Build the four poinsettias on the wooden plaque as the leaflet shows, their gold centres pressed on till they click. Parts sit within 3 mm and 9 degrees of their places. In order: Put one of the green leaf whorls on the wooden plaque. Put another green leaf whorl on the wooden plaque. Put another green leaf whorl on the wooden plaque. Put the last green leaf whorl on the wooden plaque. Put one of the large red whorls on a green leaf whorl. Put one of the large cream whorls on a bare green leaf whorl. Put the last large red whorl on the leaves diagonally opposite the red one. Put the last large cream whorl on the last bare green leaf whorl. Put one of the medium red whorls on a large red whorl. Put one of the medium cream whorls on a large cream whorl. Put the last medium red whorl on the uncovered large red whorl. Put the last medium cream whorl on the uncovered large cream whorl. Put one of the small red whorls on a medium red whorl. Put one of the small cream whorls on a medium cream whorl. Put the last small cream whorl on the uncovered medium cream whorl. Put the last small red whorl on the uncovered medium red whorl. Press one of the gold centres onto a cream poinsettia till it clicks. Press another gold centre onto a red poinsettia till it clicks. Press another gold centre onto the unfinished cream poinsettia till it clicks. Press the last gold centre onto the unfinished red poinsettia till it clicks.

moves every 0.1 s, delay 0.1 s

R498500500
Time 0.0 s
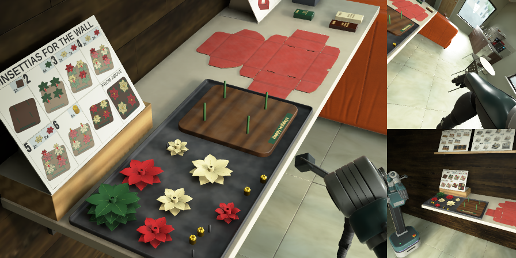C536 R572675410500600500572500569096t515488623i521606624m504606625r487607622l472604602e581660321

R498498500
R499495500e501496500
R499490500e501491500
R498486500e501487500
R498482500e501483500
R498478500e500479500
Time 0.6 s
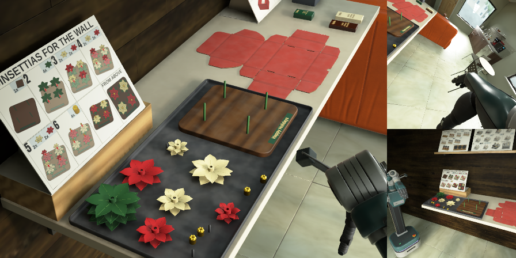C536 R572671410500600500572500569096t515488623i521606624m504606625r487607622l472604602e581657321

R498474500e499477501
R498472500e498477501
R499475500e499478501
R499478500e501480500
R499479500e501480500
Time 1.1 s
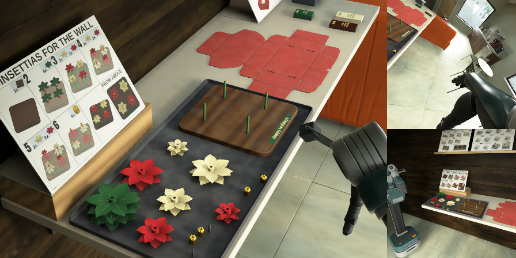C536 R572658410500600500572500569096t515488623i521606624m504606625r487607622l472604602e580645322

R498480500e501480500
R498479500e501480500
R498479500e501479500
R498478500e501478500
R498477500e500478500
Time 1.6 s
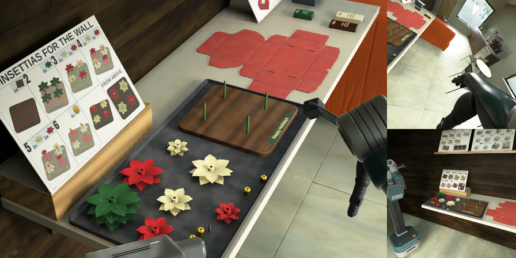C536 R572648410500600500572500569096t515488623i521606624m504606625r487607622l472604602e580634322

R498477500e500479500
R498479500e501480500
R498478500e501479500
R499477500e501478500
R498476500e500478500
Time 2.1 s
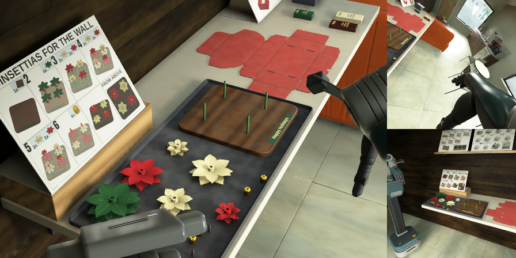C536 R572636410500600500572500569096t515488623i521606624m504606625r487607622l472604602e580622322

R498479500e501479500
R498478500e500479500
R499479500e501480500
R498479500e501480500
R498478500e501479500
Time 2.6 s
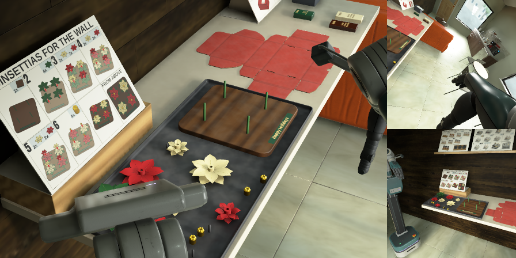C536 R572625410500600500572500569096t515488623i521606624m504606625r487607622l472604602e580611322

R498476500e500478500
R498477500e500479500
R498479500e501480500
R498480500e501480500
R498481500e501480500
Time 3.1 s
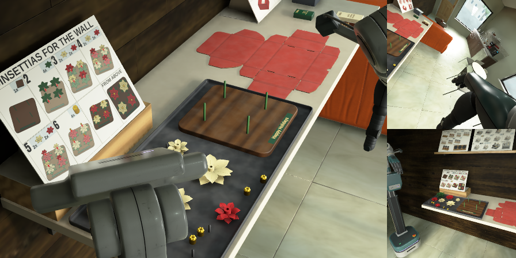C536 R572614410500600500572500569096t515488623i521606624m504606625r487607622l472604602e580600322

R498484500e502482499
R498488500e503486499
R498492500e502492500
hold
R498499500
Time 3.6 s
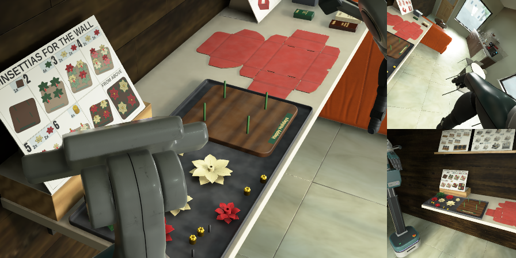C536 R572606410500600500572500569096t515488623i521606624m504606625r487607622l472604602e581591321

hold
hold
B500500501
B502497504
B504494510
B506490517
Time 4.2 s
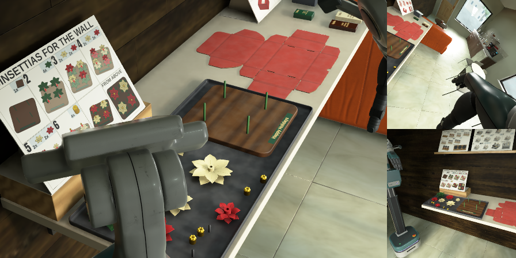C536 R571606410500600500572500570096t515488623i521606624m504606625r487607622l472604602e581591322

B508487523
B511483529
B513479534
B515476540
B517473546
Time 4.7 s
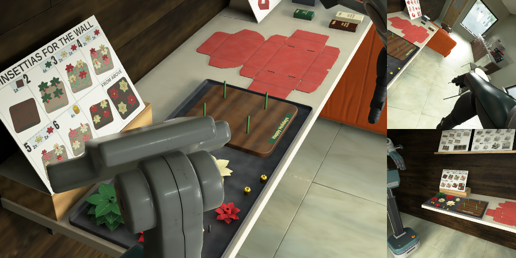C536 R573606417500600500564500576096t515488623i521606624m504606625r487607622l472604602e590592329

R498499500 B520471551
B522468556
B524465560
B526463565
B527461569
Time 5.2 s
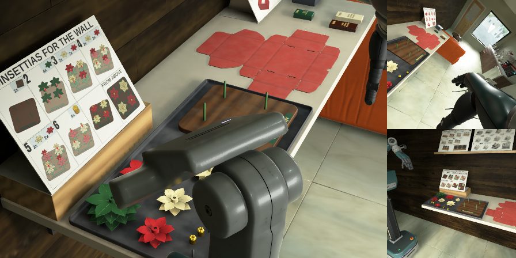C536 R572606432500600500548500588096t515488623i521606624m504606625r487607622l472604602e605591347

B529458574
B530456577
B532455580
B533454582
B534452585
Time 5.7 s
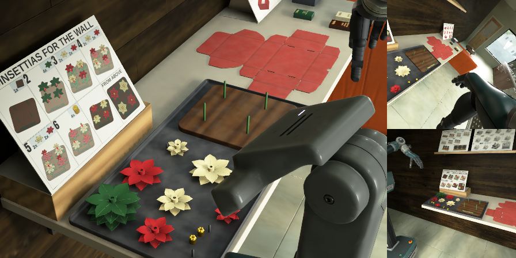C536 R567606450500600500523500597096t515488623i521606624m504606625r487607622l472604602e621591378

B535451587
B536450588
B536449589
B536449590
B536450590
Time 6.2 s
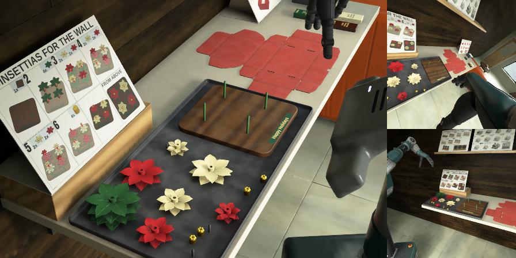C536 R556606468500600500494500600096t515488623i521606624m504606625r487607622l472604602e629591417

B536450589
B536450589
B536450588
B535451587
B534452585
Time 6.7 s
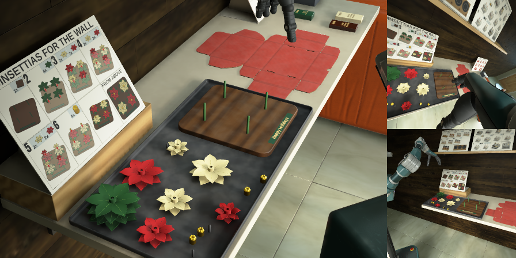C536 R536606484500600500460500592096t515488623i521606624m504606625r487607622l472604602e623591458

B533454582
B532455579
B530457576
B528458573
B527461569
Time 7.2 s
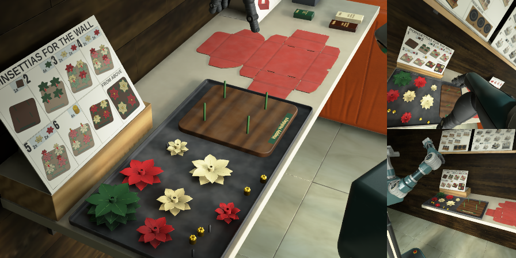C536 R516606491500600500435500576096t515488623i521606624m504606625r487607622l472604602e607591492

B525463565
B524466560
B521468555
B519471550
B517474545
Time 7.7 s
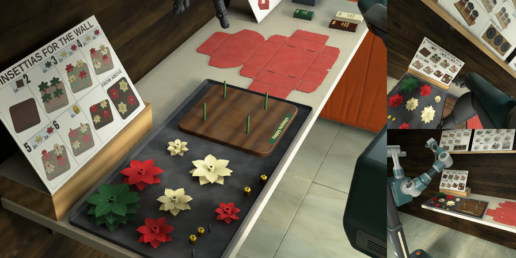C536 R500606493500600500420500560096t515488623i521606624m504606625r487607622l472604602e588591514

B515477540
B513480534
B510483528
B508487522
B506491516
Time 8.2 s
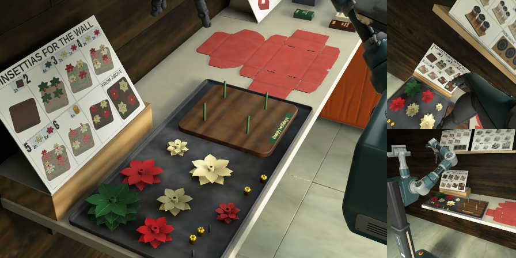C536 R491606492500600500413500549096t515488623i521606624m504606625r487607622l472604602e575591525

B504494510
hold
hold
hold
hold
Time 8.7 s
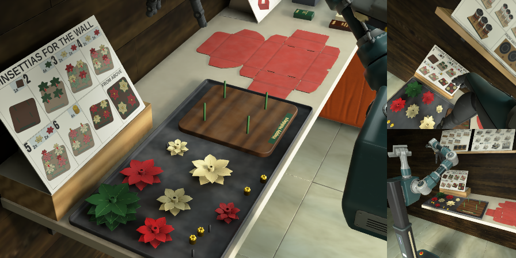C536 R490606492500600500412500547096t515488623i521606624m504606625r487607622l472604602e571591528

hold
hold
Rm500498500
Ri498500500m500481499r500489501l500498501
Ri496500500m500456485r500458494l502476507
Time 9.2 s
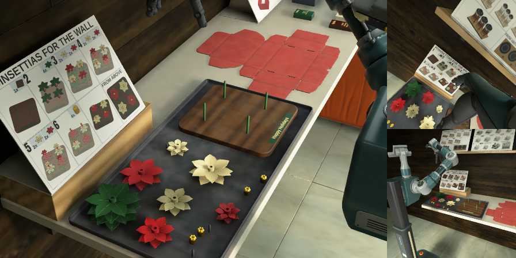C536 R490606492500600500412500547096t515488623i521606624m504604625r487606622l472604602e571591528

Ri495500500m502446462r502437467l506446496
Rm502461457r503452448l507440467
Ri498500500m502484471l505464455
Rl501491467
Rm500499494l500501486
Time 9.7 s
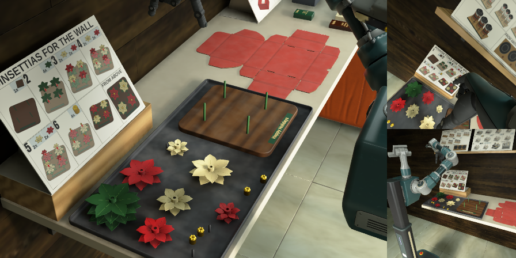C536 R490606492500600500412500547071t515488623i515605624m506543580r490540572l479537569e571591528

Ri500499500m500500495r500500495l500501495
R498503497500501500500t500506502i500494502l500501497
R495510497500503500500t500511501i500489501
R489519496500505500500t500511501i500485498
R484527495501506500500t500510499i500489495
